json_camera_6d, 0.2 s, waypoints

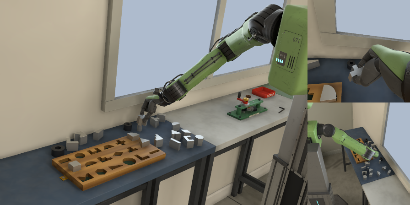R -45 64 1696, -47 84 26, -32 -44 84, 10, tips 15 29 124, 16 64 125, 6 45 63, -10 43 56. Camera 786, 12 -92 -37
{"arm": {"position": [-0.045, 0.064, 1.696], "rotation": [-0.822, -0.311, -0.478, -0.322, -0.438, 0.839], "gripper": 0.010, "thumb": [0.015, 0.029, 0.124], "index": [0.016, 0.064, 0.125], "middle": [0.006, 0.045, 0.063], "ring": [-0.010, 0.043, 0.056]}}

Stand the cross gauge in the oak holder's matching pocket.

{"arm": {"position": [-0.059, 0.067, 1.688], "rotation": [-0.858, -0.373, -0.352, -0.171, -0.440, 0.882], "gripper": 0.000, "thumb": [0.017, 0.047, 0.118], "index": [0.018, 0.046, 0.119], "middle": [0.006, 0.045, 0.063], "ring": [-0.010, 0.043, 0.056]}}
